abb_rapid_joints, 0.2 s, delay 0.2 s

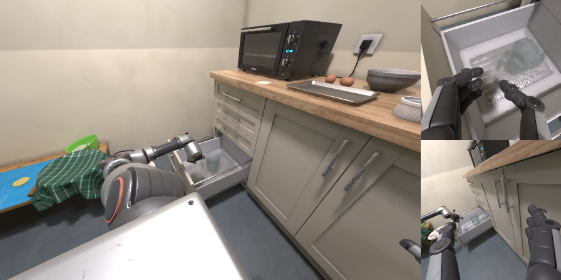R joints 27 29 -15 126 -106 57 -95, 495 -51 787, 46 88 -13, 86 -48 -19, 126, tips 0 -75 145, 23 74 147, 0 74 147, -23 74 147. L joints -37 57 35 98 -149 65 -32, 368 752 437, 28 56 -78, 88 -47 -2, 30, tips 0 25 145, 23 -23 147, 0 -23 147, -23 -23 147. Torso joints 335. Base. Head 60 34. Camera 94 77 1083, 41 72 -57, 87 -50 0
T_ROB_R: MoveAbsJ [27.5,29.0,-15.2,126.0,-105.7,56.6,-94.7], vmax, fine, tool0;
T_ROB_R: g_MoveTo 126.1;
T_ROB_R: Set_thumb [0.0,-75.3,145.1];
T_ROB_R: Set_index [23.0,73.6,146.7];
T_ROB_R: Set_middle [0.0,73.6,146.7];
T_ROB_R: Set_ring [-23.0,73.6,146.7];
T_ROB_L: MoveAbsJ [-37.3,57.0,34.8,97.6,-149.3,64.7,-31.7], vmax, fine, tool0;
T_ROB_L: g_MoveTo 30.2;
T_ROB_L: Set_thumb [0.0,24.5,144.9];
T_ROB_L: Set_index [23.0,-23.0,146.5];
T_ROB_L: Set_middle [0.0,-23.4,147.0];
T_ROB_L: Set_ring [-23.0,-22.8,146.6];
Set_torso [334.6];
Set_base [0.0,0.0,0.0];
Set_head [60.2,34.5];

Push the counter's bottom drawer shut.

T_ROB_R: MoveAbsJ [27.5,29.0,-15.2,126.1,-105.8,56.7,-94.5], vmax, fine, tool0;
T_ROB_L: MoveAbsJ [-52.4,44.0,55.7,114.6,-144.2,66.2,-45.1], vmax, fine, tool0;
T_ROB_L: Set_thumb [0.0,25.0,144.9];
T_ROB_L: Set_index [23.0,-22.6,146.4];
T_ROB_L: Set_middle [0.0,-24.0,147.0];
T_ROB_L: Set_ring [-23.0,-22.5,146.7];
Set_base [0.0,0.1,0.0];
